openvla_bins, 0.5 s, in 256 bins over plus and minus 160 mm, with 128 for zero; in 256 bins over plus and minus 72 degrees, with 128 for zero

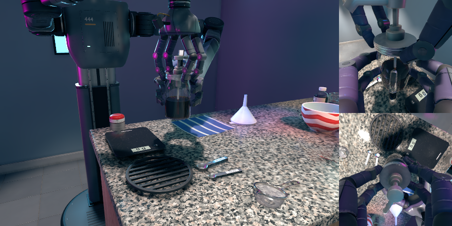R 27 -110 681, 0 96 29, -74 -19 64, 56, tips 22 -38 175, 22 37 175, -22 35 175, -22 -36 175. L 25 -52 700, -11 53 -84, -99 -3 11, 68, tips 22 42 175, 22 -45 176, -22 -45 176, -22 43 175. Camera 352, 0 -96 -29

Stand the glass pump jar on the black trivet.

128 128 128 128 128 128 69 128 128 128 128 128 128 127 128 128 127 128 128 128 128 128 128 128 128 89 128 128 128 128 128 128 128 128 128 128 128 128
